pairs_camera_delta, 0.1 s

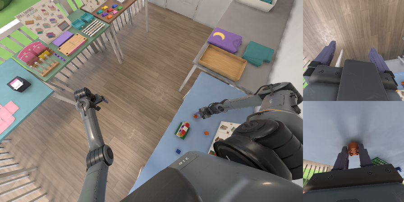R 424 142 949, -35 41 84, 30 90 -31, 30. L -397 30 784, 0 32 95, 85 -50 17, 94. Base. Camera 1730, 0 -32 -95

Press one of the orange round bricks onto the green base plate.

R: position x=+0 y=-6 z=-23 rotation rx=+0.0 ry=+0.2 rz=+0.5 grip=-30 | L: position x=+0 y=+0 z=+0 | base forward=+0 left=+0 turn_left=+0.0
